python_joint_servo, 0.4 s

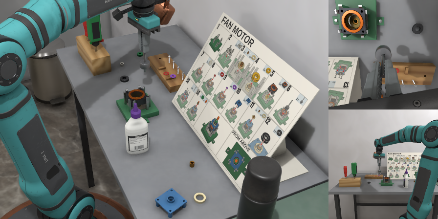R joints -18 -15 112 0 83 20, 478 134 184, 0 0 -100, 4 100 0, 7. Camera -248 -828 889, 50 60 -62, 77 -64 0
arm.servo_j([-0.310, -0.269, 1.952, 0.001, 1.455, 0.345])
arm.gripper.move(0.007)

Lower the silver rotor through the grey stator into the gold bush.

arm.servo_j([-0.235, -0.412, 2.063, -0.001, 1.492, 0.503])
arm.gripper.move(0.001)
